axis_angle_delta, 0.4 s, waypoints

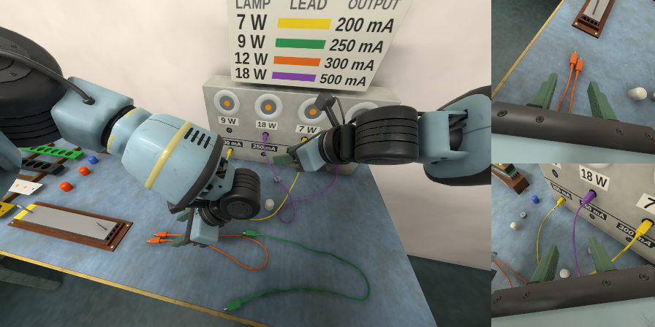R 524 -102 172, 57 46 -68, 63 -77 0, 49. L 377 158 62, -3 72 -69, 100 5 1, 50. Base. Head 0 46. Camera 212 0 459, 70 0 -72, 0 -100 0

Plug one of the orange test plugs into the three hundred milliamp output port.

right position: 0.0 0.0 0.0; rotation: 0.07 0.59 -0.80 0.3
left position: -0.1 -0.3 -0.2; rotation: -0.68 0.57 -0.46 0.1; gripper: 1.6
base: 0.0 0.0 0.0
